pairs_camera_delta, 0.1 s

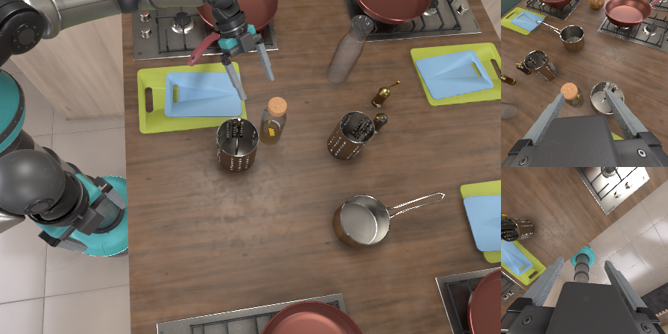R -253 96 583, -7 35 93, -59 74 -32, 80. L 14 -203 862, 35 73 59, -76 59 -28, 80. Camera 1014, 7 -35 -93

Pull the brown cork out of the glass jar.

R: position x=+0 y=+0 z=+0 | L: position x=+10 y=-6 z=+43 rotation rx=-6.4 ry=+6.3 rz=-0.2
